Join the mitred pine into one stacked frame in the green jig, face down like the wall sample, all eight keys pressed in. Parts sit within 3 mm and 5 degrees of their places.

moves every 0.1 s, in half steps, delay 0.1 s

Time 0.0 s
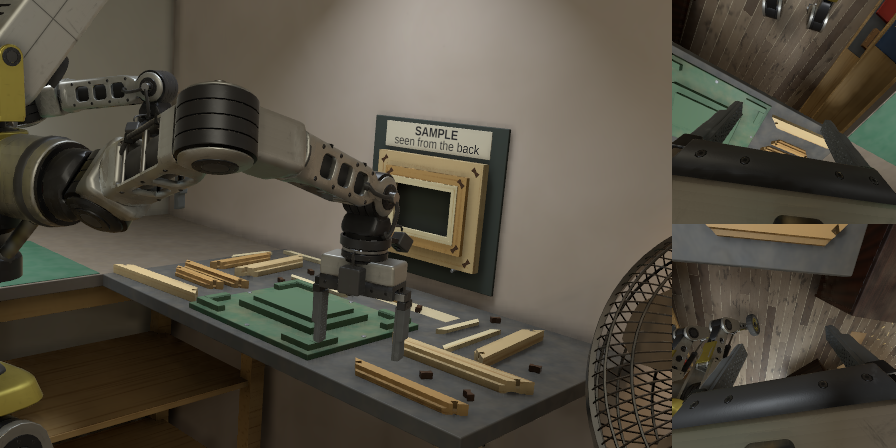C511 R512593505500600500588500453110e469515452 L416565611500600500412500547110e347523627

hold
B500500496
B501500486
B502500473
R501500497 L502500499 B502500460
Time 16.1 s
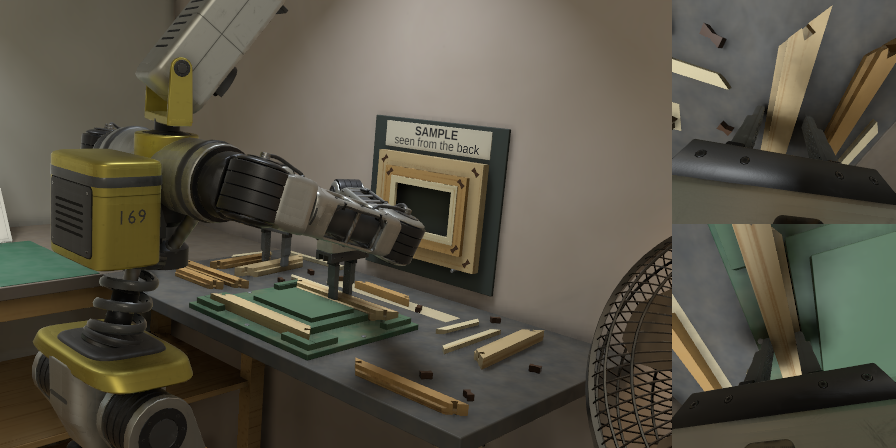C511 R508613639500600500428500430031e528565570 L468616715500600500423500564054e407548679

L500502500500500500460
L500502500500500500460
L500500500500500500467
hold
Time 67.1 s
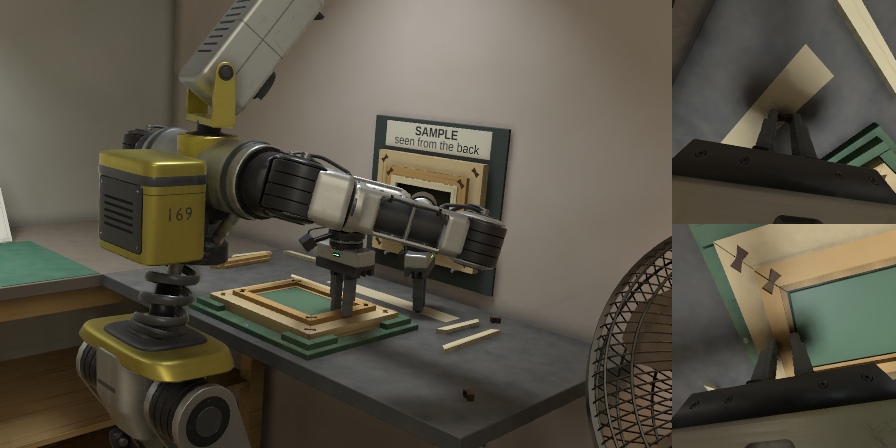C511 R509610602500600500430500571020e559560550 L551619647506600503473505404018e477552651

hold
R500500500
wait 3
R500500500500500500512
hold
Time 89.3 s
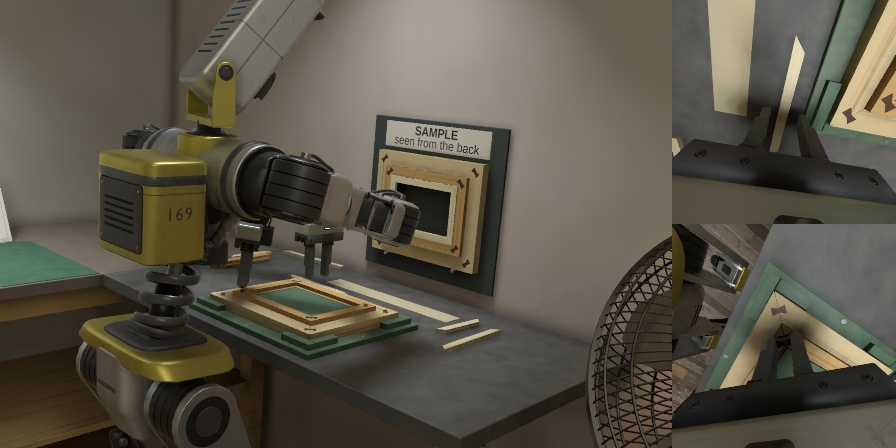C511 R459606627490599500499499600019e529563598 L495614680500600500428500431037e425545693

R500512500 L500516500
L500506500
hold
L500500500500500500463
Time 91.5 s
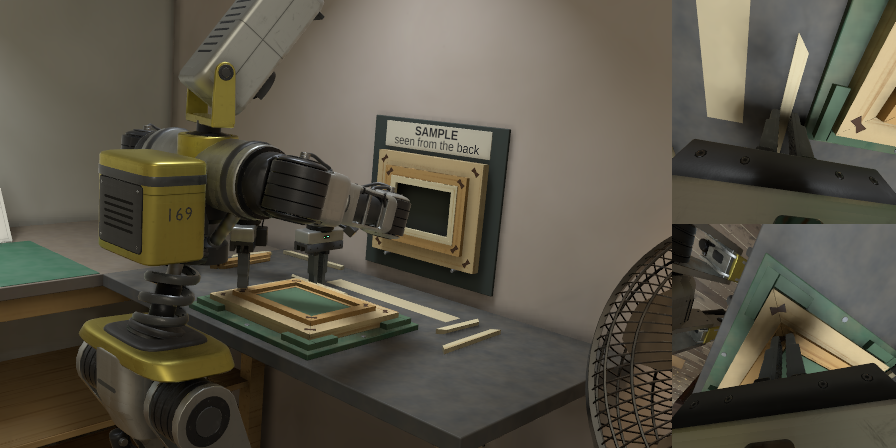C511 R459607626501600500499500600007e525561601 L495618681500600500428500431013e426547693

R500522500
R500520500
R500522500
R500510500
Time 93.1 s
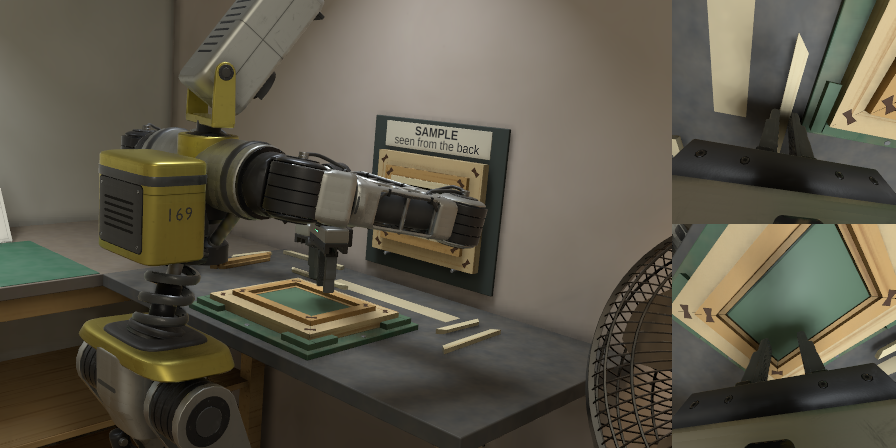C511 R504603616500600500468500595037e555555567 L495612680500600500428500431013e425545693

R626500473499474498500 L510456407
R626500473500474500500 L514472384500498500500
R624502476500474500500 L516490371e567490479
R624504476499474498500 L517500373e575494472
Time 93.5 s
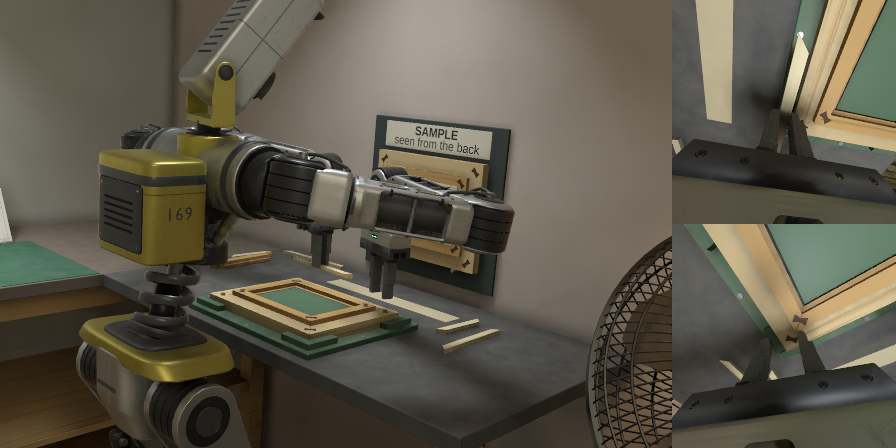C511 R531602610500600500451500587037e560553544 L497603661501600500428501430013e432540691

R624506476499474498500 L514506384e572496469
R619506477499474498500 L510506407498498501500
R607506479499478498500 L507502435
R585506484500482500500 L503502463
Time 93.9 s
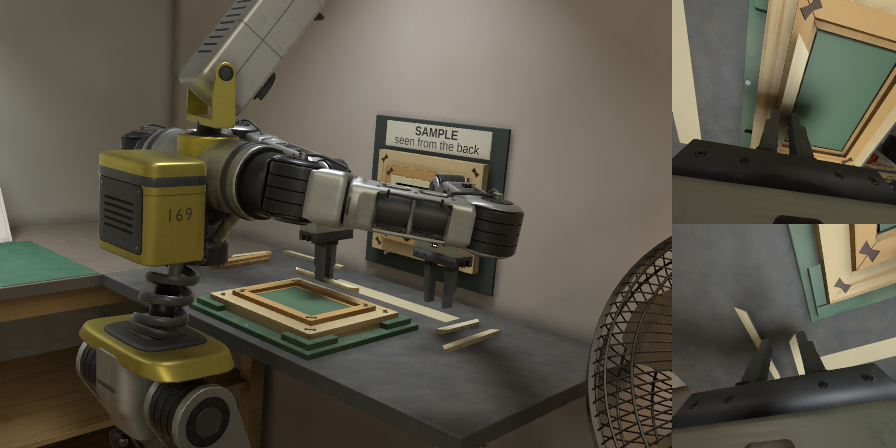C511 R558604604500600500435500576037e560551532 L499603636500600501429500430013e447539684

R557504488500486500500 L502504487
R532504494
R512504498499498498500 L501502502
R502504499
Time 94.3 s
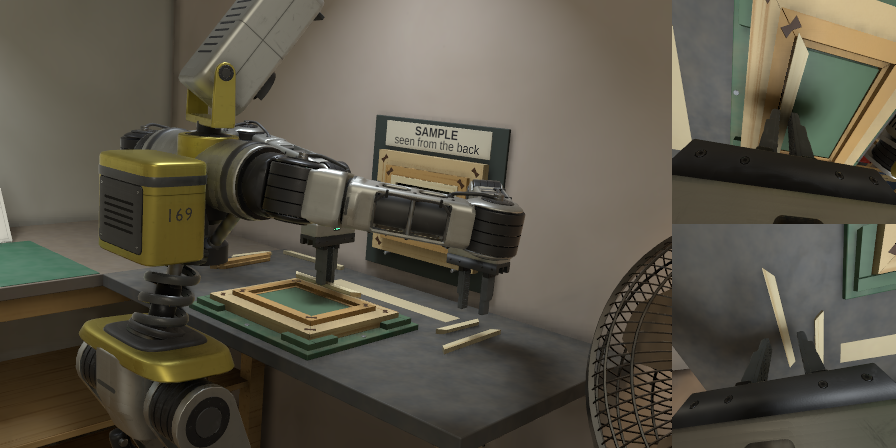C511 R571605601500600500428500569037e560551530 L500604631500600500429500430013e450540682

R500504500
hold
hold
hold
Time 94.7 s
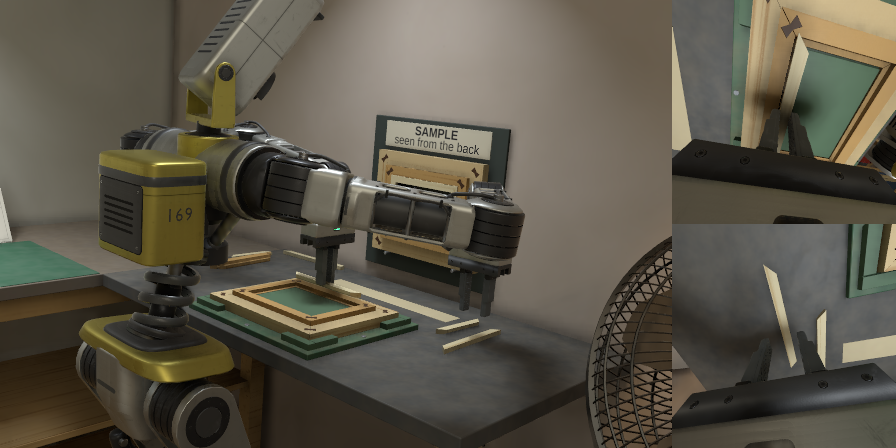C511 R572605601500600500428500569037e560551530 L500604631500600500429500430013e450540682

R497530499e499502498 L498508501503500501500
R497558499 L497516503506500505500
R499560498 L498518501
R499544498 L500514500
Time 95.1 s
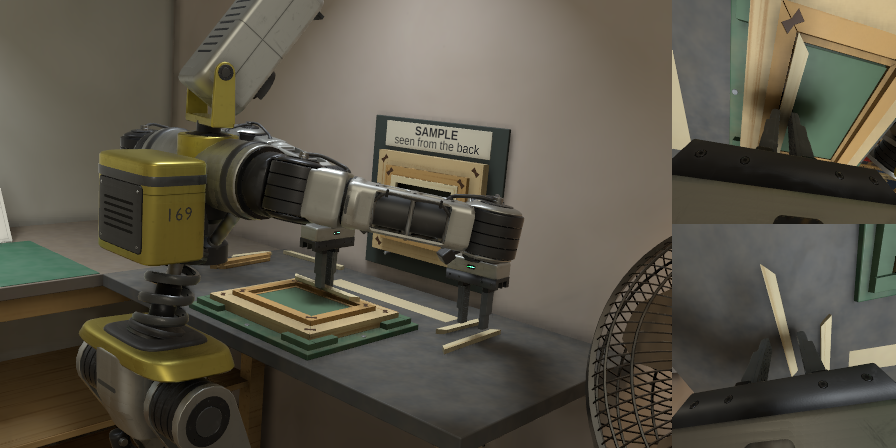C511 R571613601500600500428500569037e560552530 L500606632498600502429500430013e451540682

R500526500 L501508497
R498514501500500500463 L503504497
L503506497497500497500
R500502500 L502508499494500495500
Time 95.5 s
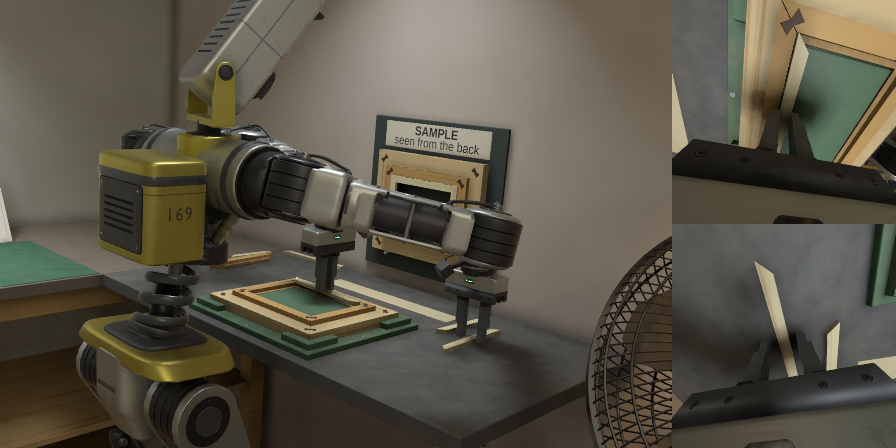C511 R571618601500600500428500569019e560555530 L500608631498600502429500430013e452541681

L499506503
L501504502
L501502502
hold
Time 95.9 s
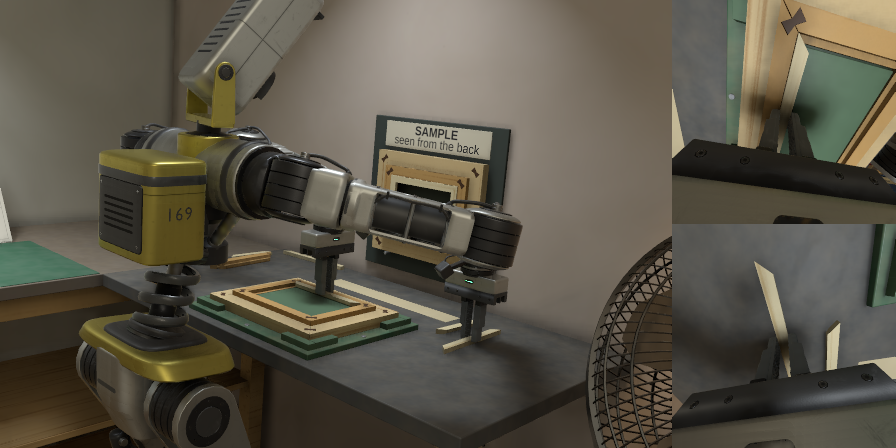C511 R571618601500600500428500569014e560555530 L500609631500600500429500430013e450543682

hold
L500500500500500500512
hold
hold
hold
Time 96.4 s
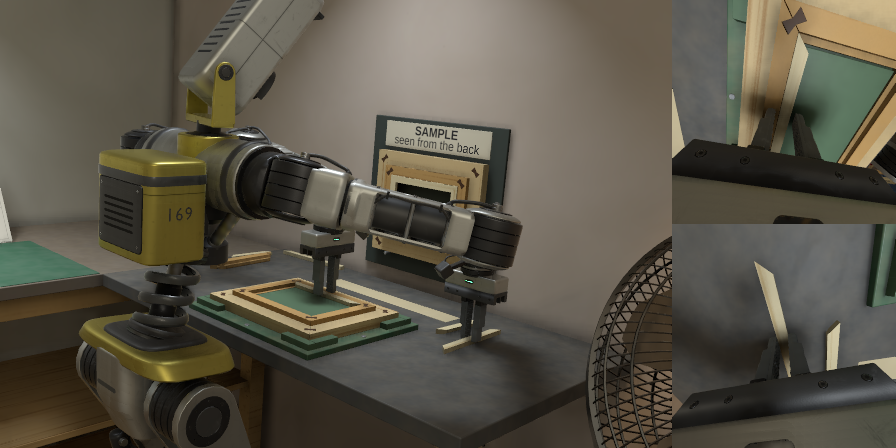C511 R571618601500600500428500569014e560555530 L500609631500600500429500430025e450543682

R500488500 L500494500
R500466500 L500482500
R488448502500506500500 L495478510500496500511
R467442502500516500500 L487486525500490500500
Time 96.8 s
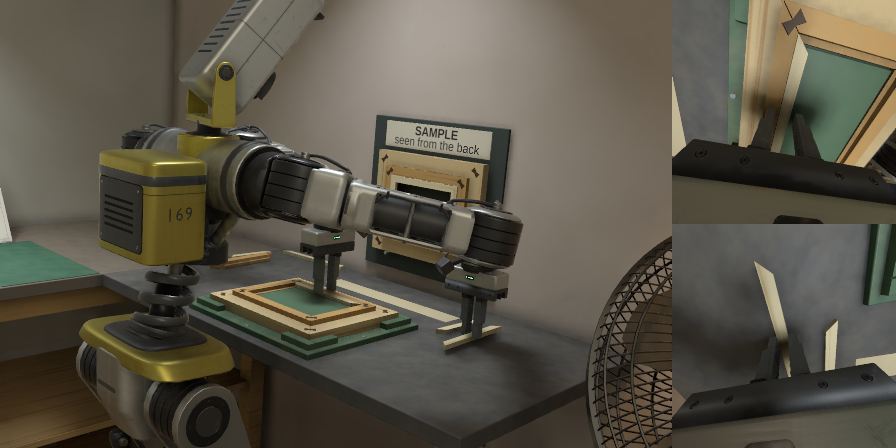C511 R571615601500600500428500569014e560554530 L500607631500600500429500430025e450542682

R439446507500530500500 L476492551500480500500
R409456510500544500500 L465492576500470500500
R386468511500556500500e503490522 L456492593500464500500
R374482512501564502500 L449492606500460500500
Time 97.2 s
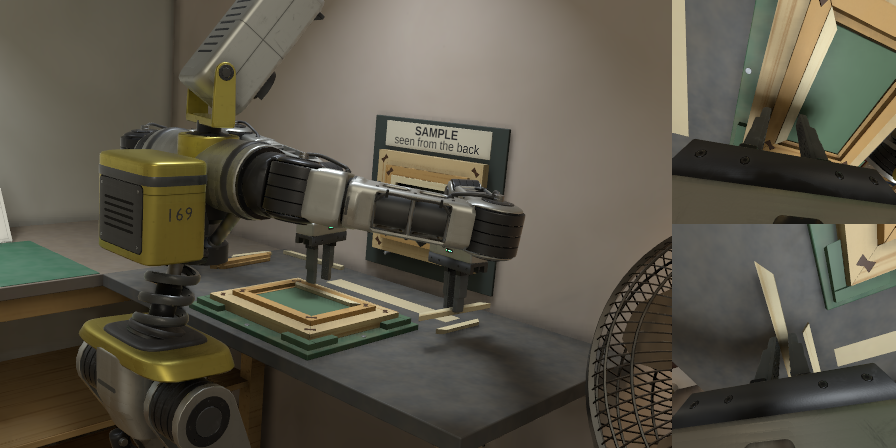C511 R559604602501600500444500583014e560551530 L495605642500600500440500420036e440540688

R368492512501566502500 L449492610500458500500
R365496511499568503500 L449492610500458500500
R367498510499568503500 L447494611500456500500
R368502512501568502500 L447496611501456502500
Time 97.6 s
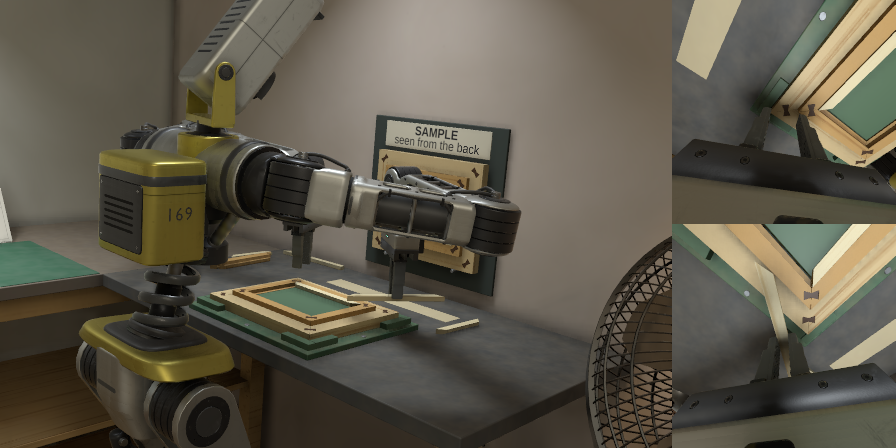C511 R530601605501600500489500599014e561552540 L485603666501600500467500405036e418540694

R366506513500568500500 L449498610501458502500e428494497
R366510513500570500500e466516618 L449498610502458499500
R373508510501566502500 L449498610502456499500
R386506511501560502500 L449500610501456502500
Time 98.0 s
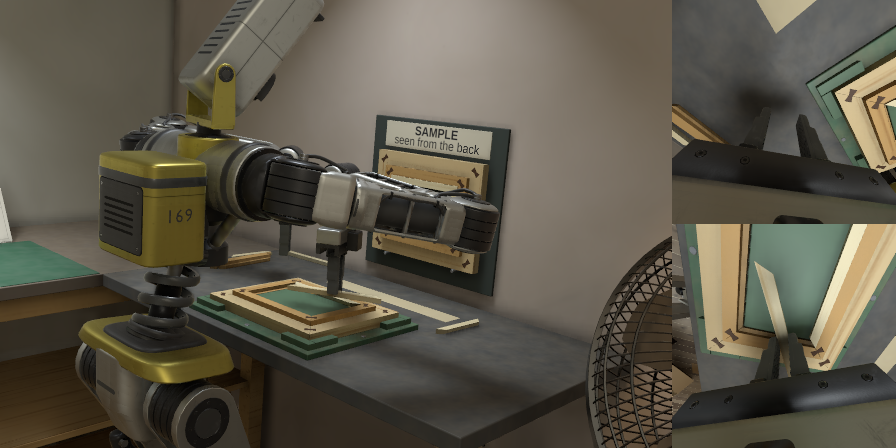C511 R501602609501600499539500592014e556556564 L474602691501600500500500400036e402539694

R408506508501548502500e450510583 L449504610501458502500
R437502507501534502500e465486557 L449504610500458500500
R463502503501520502500e482482531 L447506611500458500500
R485504500e495492510 L449506610503458501500
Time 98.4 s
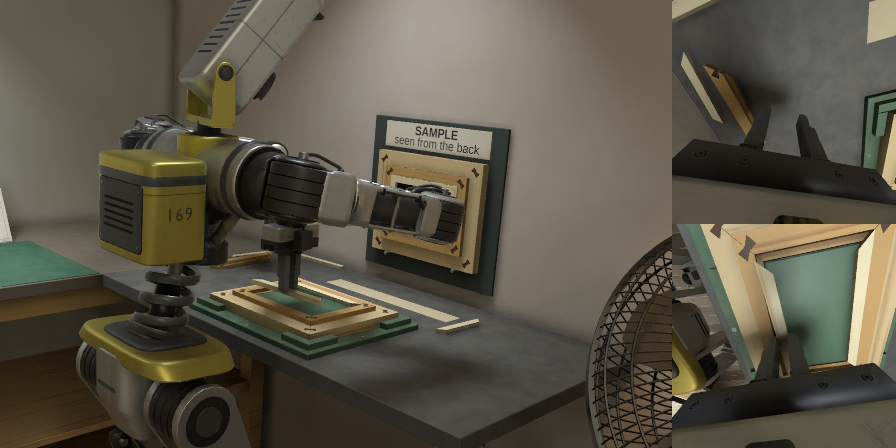C511 R481603611501600500569500573014e547556583 L463603715500600499532499405036e395540693

L453506605503460501500
R503502501 L457506595502462499500
L465506576502470499500
L478504551502480499500
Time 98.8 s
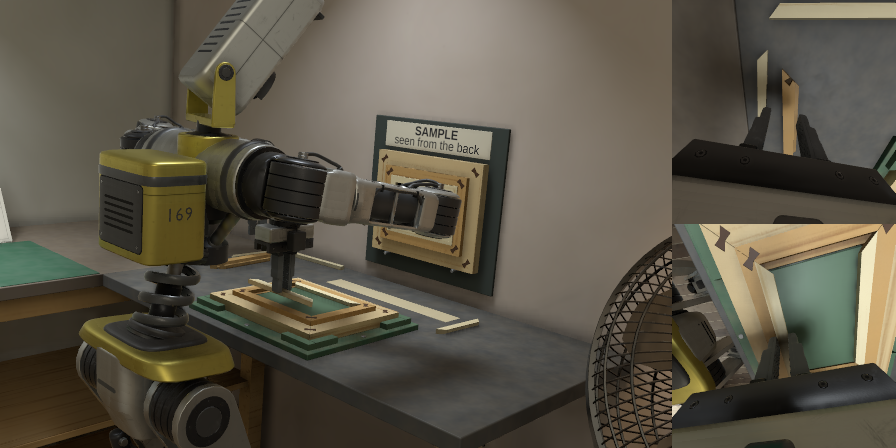C511 R479604611500600500571500570014e546555584 L453604738500600499560499420036e397542693

L490502528502490499500
L497504511501496502500
L501506504
hold
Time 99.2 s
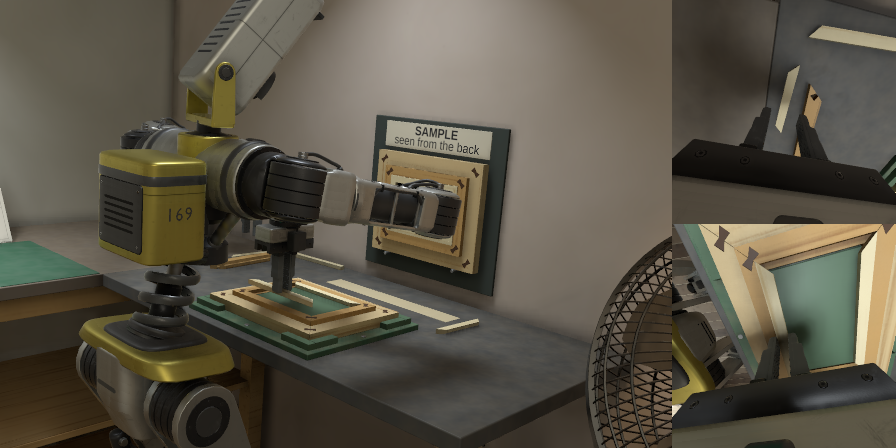C511 R479604611500600500571500570014e546555584 L450605746500600500567500426036e400542694

hold
hold
R500510500501500502500 L501530497
R498518501504500505500 L501558497500502500500
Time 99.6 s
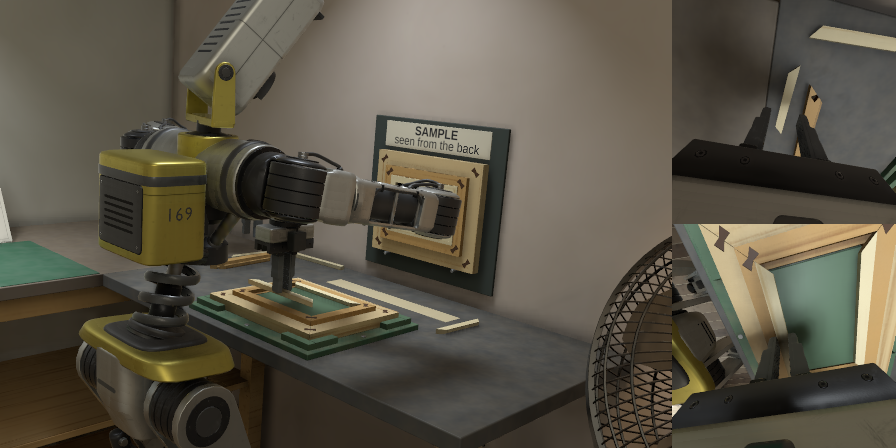C511 R479604611500600500571500570014e546555584 L450606746500600500568500426036e401543694

R498520501 L501558497
R500514500 L502542499
R501508497 L502526499
R503504497 L500516500502500499463
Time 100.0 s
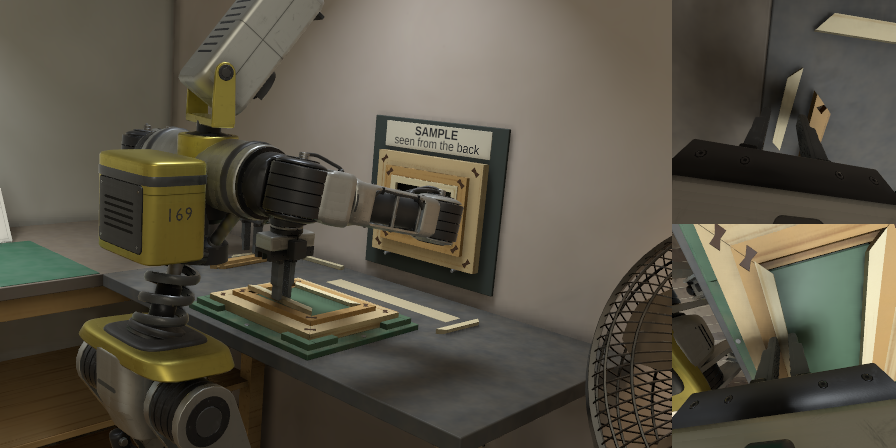C511 R479608611498600502571500570014e546558582 L450617746499600500567500426036e402547694

R503504497497500497500
R502506499496500495500
R498506501497500497500
R497504499 L500500500
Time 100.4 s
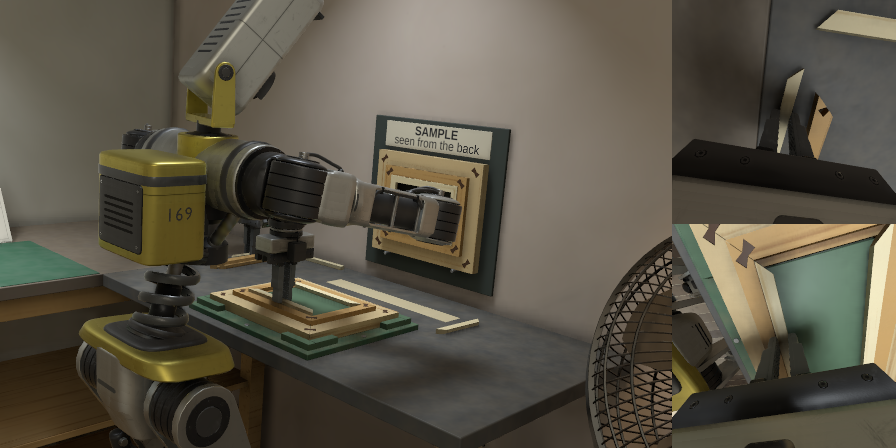C511 R480609611500600500571500570014e546558582 L450619746500600501567501426013e402548694

R497502499
hold
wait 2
R500500500500500500512
hold
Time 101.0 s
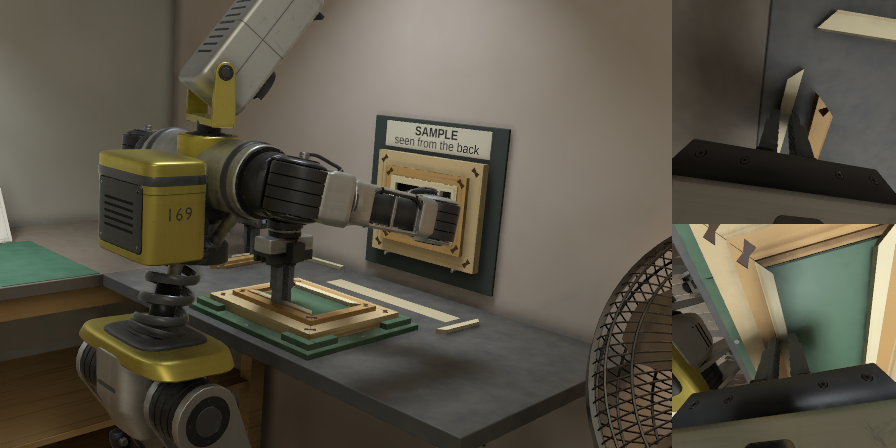C511 R479609611500600499571501570014e546559583 L450619746500600501567501426013e402548694

hold
hold
R500494500 L500488500
R500480500 L500466500
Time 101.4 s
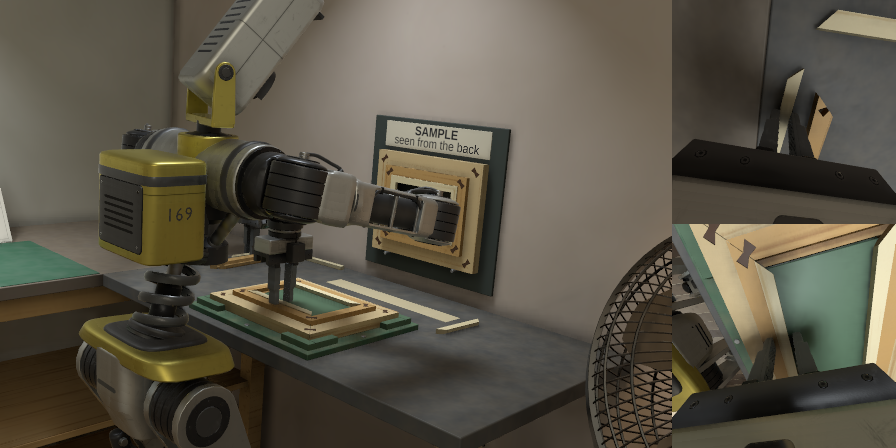C511 R479609611500600499571501570026e546559583 L450618745500600501567501426013e402548694

R511476501500506500511 L505448488
R533484504500516500500 L514442471
R561490508500530500500 L524448444
R590490512500546500500 L534460416498498501500
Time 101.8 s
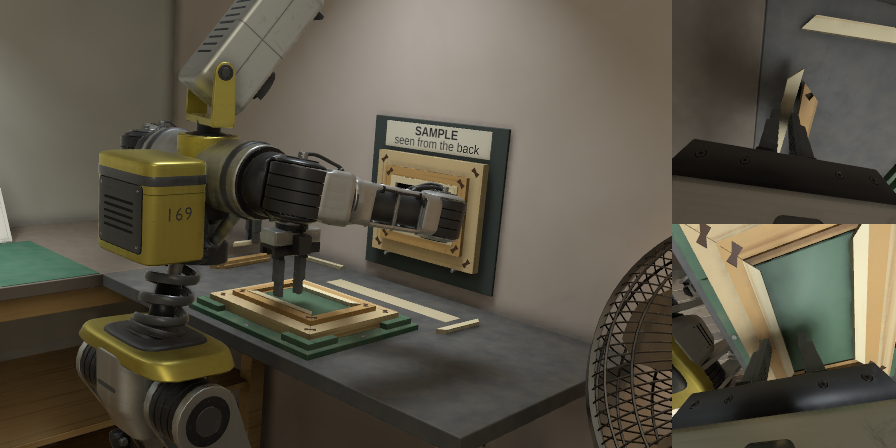C511 R484605611500600499577501564037e548556581 L452607741500600501567501426013e399544694

R610490516500558500500 L543474396
R623490518500564500500 L549486384e484486495
R629490518499566498500 L551492377e497486499
R631494517499566498500 L551496375497498499500
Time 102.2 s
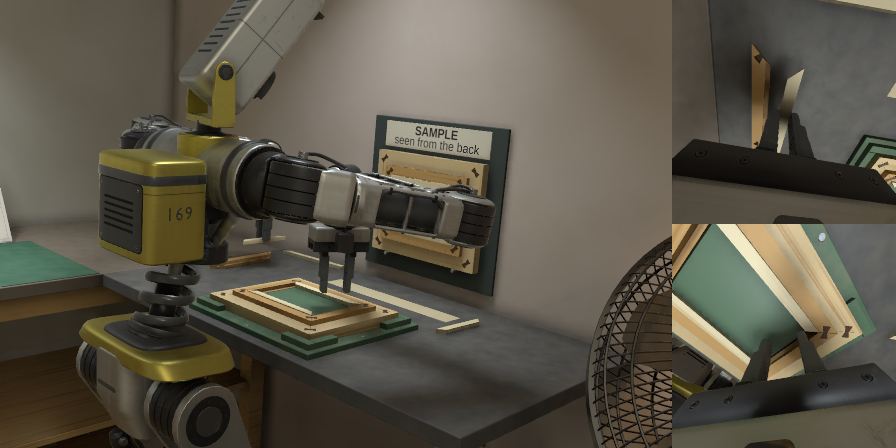C511 R509603614499600499597501525037e557554563 L461602718500600501567501426013e394541693

R632496519501568497500 L553496376
R630500520501568497500 L555498376
R629504518500566500500 L553498374
R629506518500566500500e504492480 L551500375
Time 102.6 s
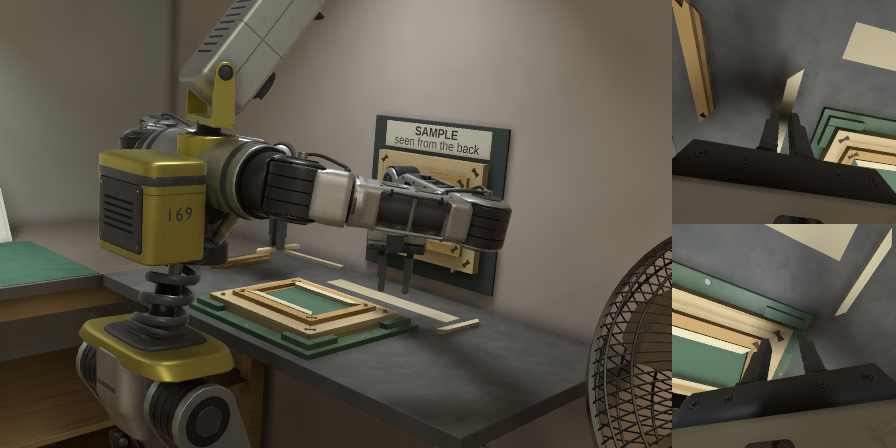C511 R537602617500600500597500474037e560553550 L472601691500600501568500427013e398540694

R625508517499564498500 L551500377500498500500e577492505
R612508517501558497500 L553500376e589490502
R588508514501546497500 L554502378e599494494
R560508511499532498500 L551504377498498501500e605498486
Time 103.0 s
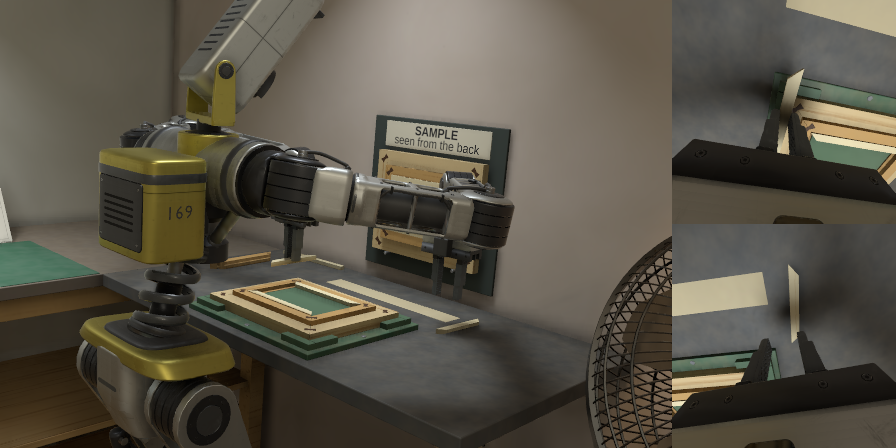C511 R563604620499600500575500433037e560551548 L482601663500600501569501427013e415538694

R533506506500518500500 L551504377e610498476
R513504502 L551504377e613500465
R501506502 L551506377499498498500e615506451
L552506379e611504440
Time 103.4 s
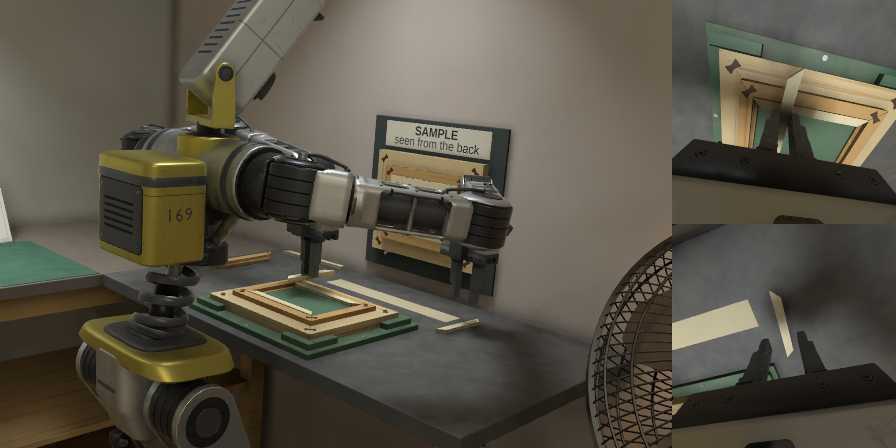C511 R570605621499600500566500425037e560552550 L493602636500600501569501428013e440538688

L549506384
L544504394
R500498500 L536500415
L524500442
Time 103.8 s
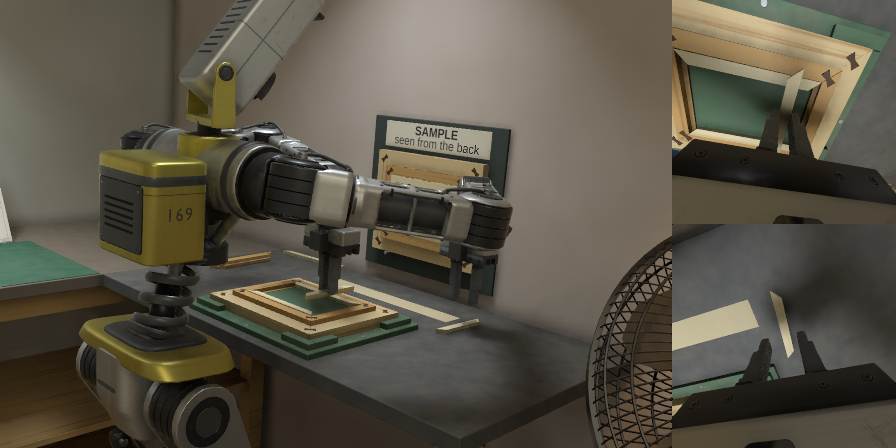C511 R570605621499600500567500425037e560552550 L503603611500600501570501428013e462539673

L515502468497498499500
L507504487
L502504499500500500500
hold
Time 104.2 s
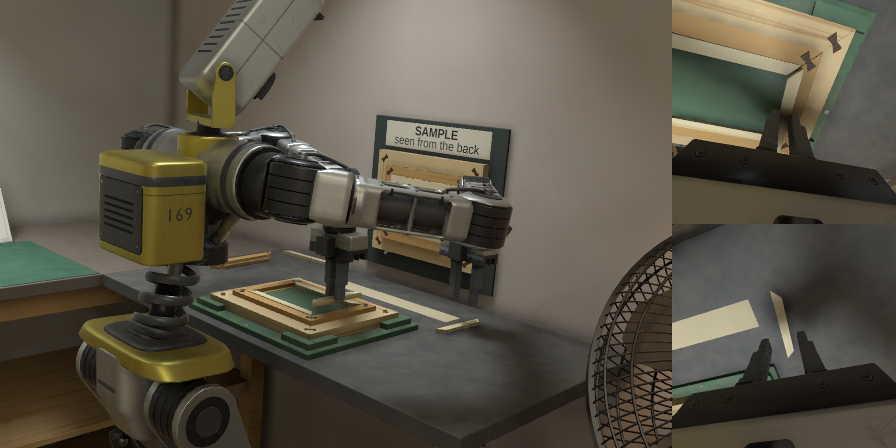C511 R570605621499600500567500425037e560552550 L505604605501600500570500429013e468540666

hold
hold
R497530499 L497502499495500504500
R497560497 L497504499492500509500
R499560498 L500510500494500506500
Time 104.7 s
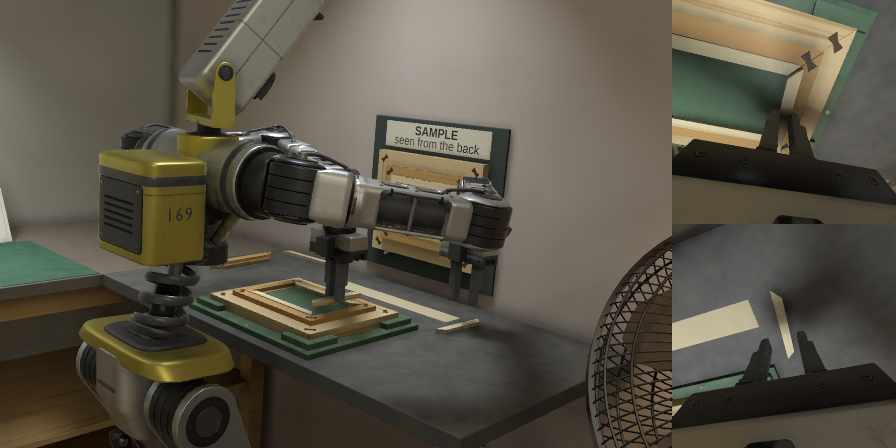C511 R569608621500600500567500425037e560553550 L505604605499600499570500429013e467540667

R500542500 L500512500497500503500
R500526500 L498514501
R500514500500500500463 L500514500
R500506500 L503508501
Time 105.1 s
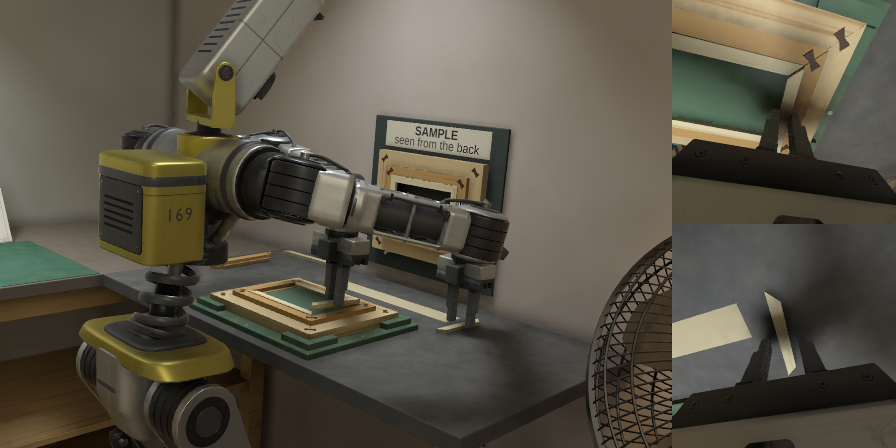C511 R569618621499600500567500425037e559557550 L505606605496600496570500429013e467543667

L503504503502500499500
L503506503505500494500
L500508500508500491500
L499506498506500494500
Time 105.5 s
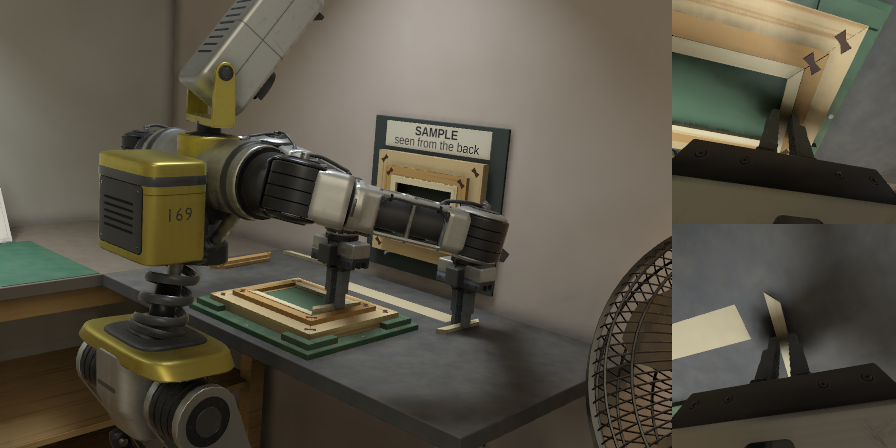C511 R569618621499600500567500425014e559558550 L505608606498600498570500429013e467543667

L499504498
hold
hold
hold
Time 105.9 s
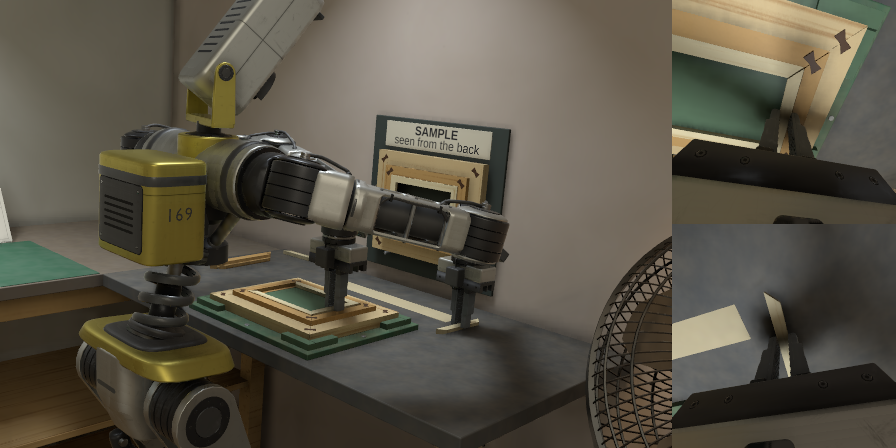C511 R569618621499600500567500425014e559558550 L505609605500600500570500429013e468543666

L500500500500500500512
hold
hold
hold
R500488500 L500492500
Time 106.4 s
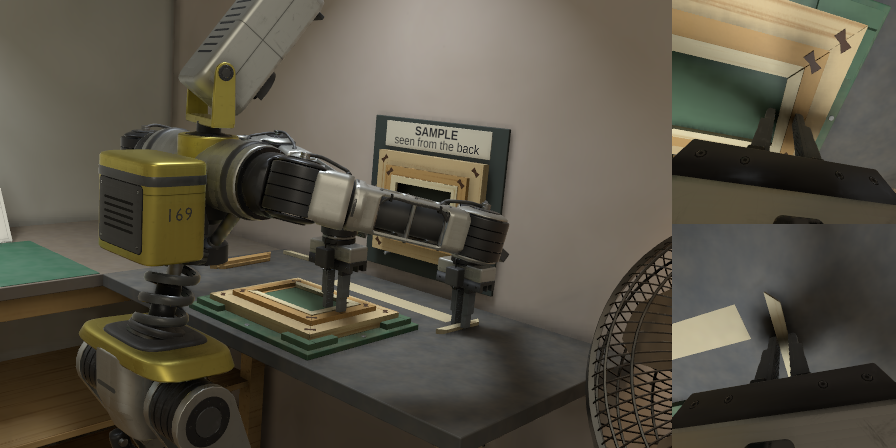C511 R569618621499600500567500425014e559558550 L505609605500600500570500429025e468543666

R500468500 L500480500
R490450501 L492476509500500500514
R472442505 L480480523
R444446509 L464480545
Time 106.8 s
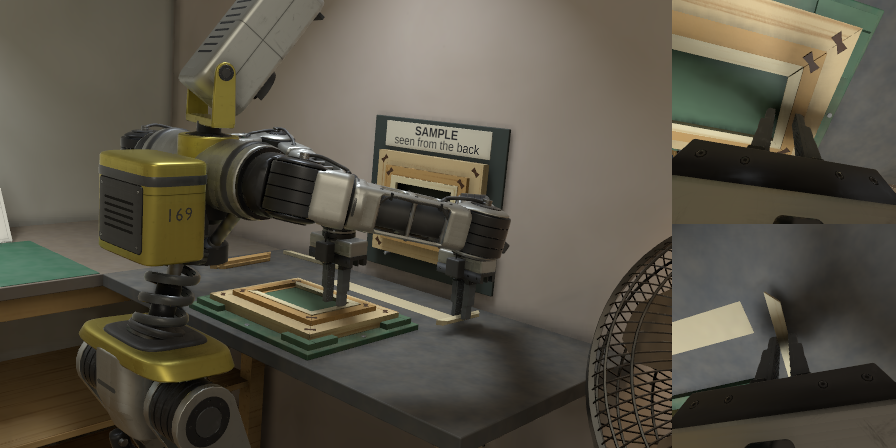C511 R569612621499600500567500425014e560556549 L505606606500600500570500429031e467541667

R418456513500498500500e500480515 L446474567
R398470515 L432468584
R385482515 L422466594
R381492516498498501500 L419466597
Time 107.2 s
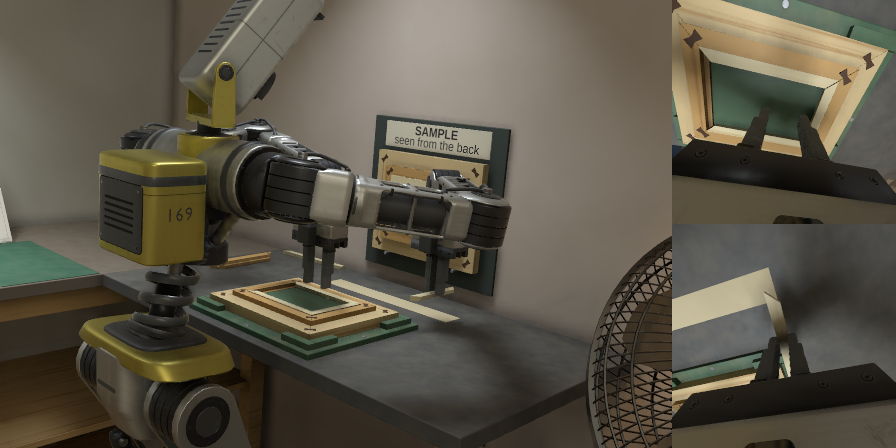C511 R552603624500600500567500426014e560552552 L494600620501600500570500429039e454537680

R380494517 L420470599
R380496517501498502500 L420472599
R381500516 L418476599e353492525
R381502516500498500500 L418480599
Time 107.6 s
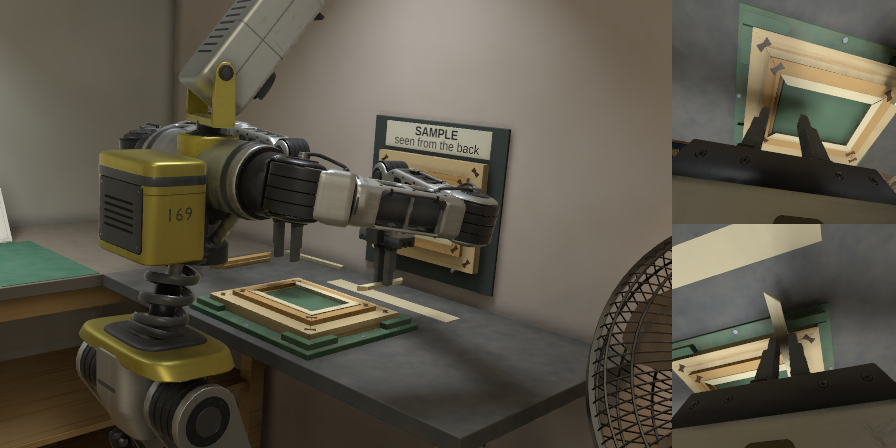C511 R526601628500600500568500427014e557553563 L477593642501600500570499429039e425535692

R380504519e463502575 L420482599
R380506519501498502500e453502578 L422484594
R381506516501498502500 L430488585
R387508514 L444492568
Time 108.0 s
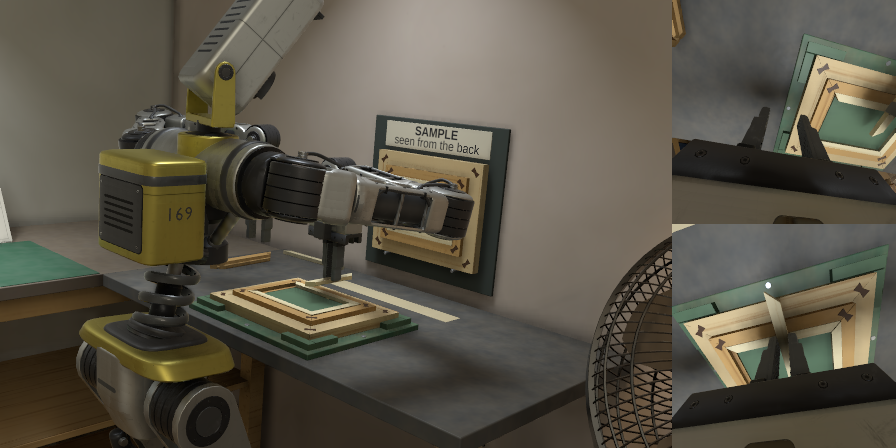C511 R500602632500600500569500428014e549554580 L460589663501600500570499429039e394536692

R398506515500498500500 L462494547
R420504513 L479496527
R444502507
R468500504
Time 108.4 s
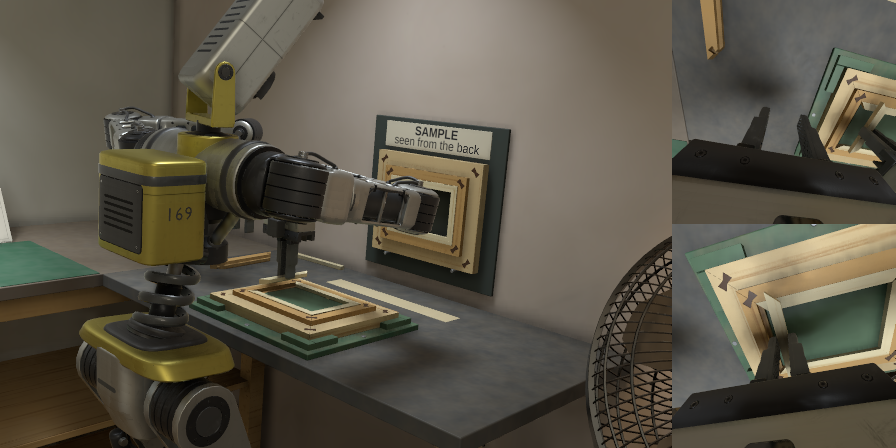C511 R478603636500600499570499429014e536556594 L451588674501600500570500429039e380538688

R488502502
R498504501 L500500500
hold
R502502499
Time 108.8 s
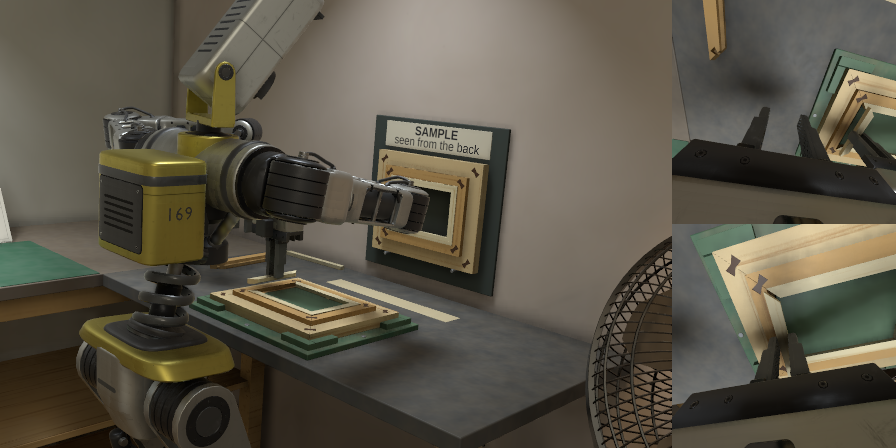C511 R474604637500600499570500429014e533557597 L451588674500600500570500429039e380538688

hold
hold
hold
R503502501505500496500
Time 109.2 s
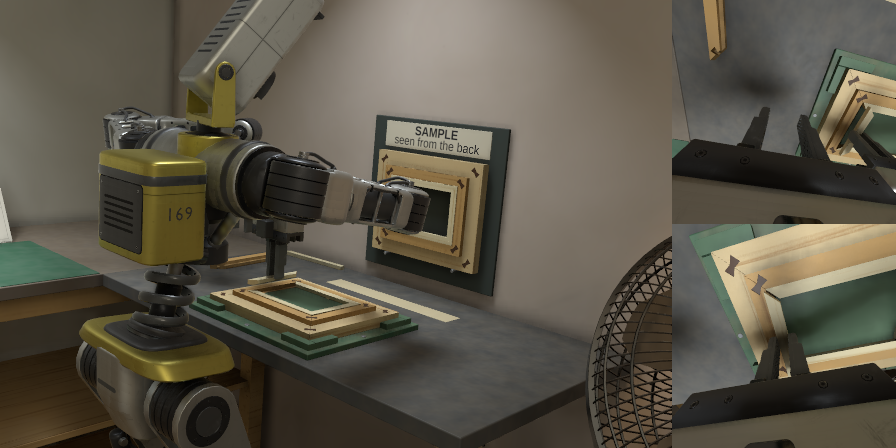C511 R474604636500600499570500429014e533557597 L451588675500600500570500429039e380538688

R505504503510500493500
R503508501506498494500
R502512499
R500514500
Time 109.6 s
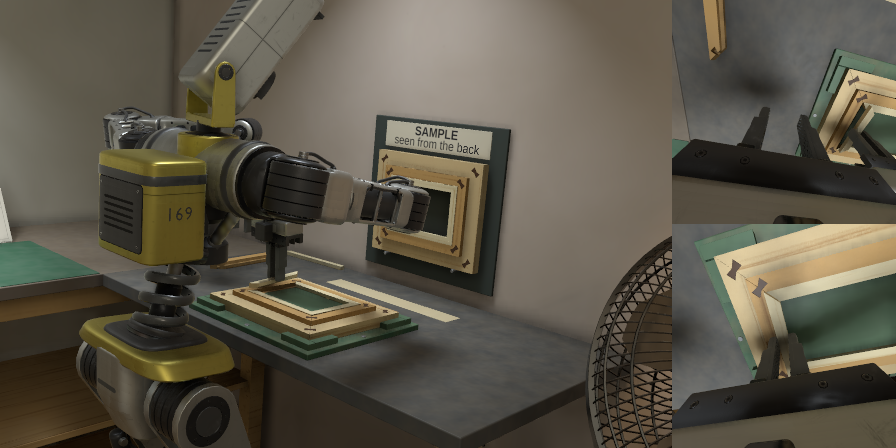C511 R475605637504600504571500429014e533556597 L451588674500600500570500429039e380538688

R500514500
R497508499
R497504497
R497506497495500504500
